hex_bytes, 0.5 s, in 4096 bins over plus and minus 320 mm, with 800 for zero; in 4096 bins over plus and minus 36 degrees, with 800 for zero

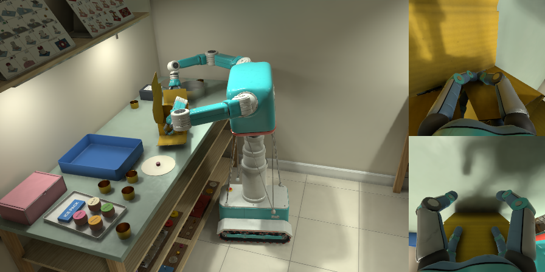R -270 1009 2170, 0 90 -44, 71 -31 -64, 90, tips 0 -52 123, 52 0 123, 0 52 123, -51 0 123. L -301 1064 1813, -45 89 6, -70 -31 -64, 6, tips 0 9 123, 7 0 122, 0 -11 124, -8 0 122. Base. Camera 1084, -4 52 85, 100 8 0

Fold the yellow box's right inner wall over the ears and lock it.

6DF9258138238147FA490800800800800800800800800800800800800800800800800800800FFF800800800800800800800800800800800800800800800
